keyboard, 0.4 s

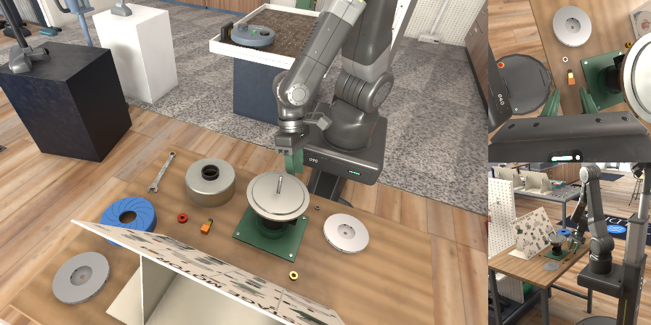R 157 533 525, 16 92 -35, -57 -20 -79, 38. Base. Camera 614, 3 69 72, 100 -4 0

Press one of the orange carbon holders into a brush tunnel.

> f3 s1 q2
